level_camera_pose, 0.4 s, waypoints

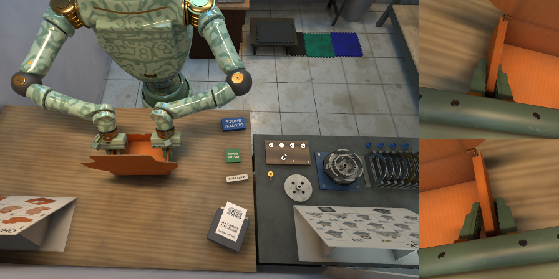R -392 962 341, 0 85 -53, -100 -1 -1, 24. L -175 954 342, 1 84 -55, -100 0 -1, 10. Base. Camera 984, -1 91 41, 100 1 0
R402741335500585447400499499024 L456739335501584445400500499010 B500500500

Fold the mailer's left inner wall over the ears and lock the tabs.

R402742335500584446400499499024 L457743335501584446400500499008
